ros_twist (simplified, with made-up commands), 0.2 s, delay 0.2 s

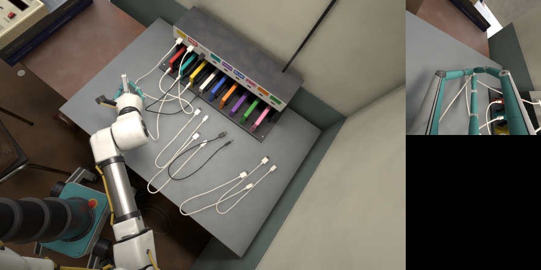R 524 -129 61, 68 49 -54, 71 -61 34, 4, tips 0 -6 199, 8 2 199, -9 8 200. Base. Camera 180 -464 841, 32 3 -95, 33 -94 8

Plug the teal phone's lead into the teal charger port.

twist: {linear: {x: -0.055, y: -0.094, z: 0.091}, angular: {x: 0.54, y: 0.01, z: -0.36}}
gripper: {position: 0.000}
thumb: {thumb_x: 0.000, thumb_y: 0.000, thumb_z: 0.000}
index: {index_x: 0.000, index_y: 0.000, index_z: 0.000}
middle: {middle_x: 0.000, middle_y: 0.000, middle_z: 0.000}
cmd_vel: {linear: {x: 0.000, y: 0.000}, angular: {z: 0.00}}
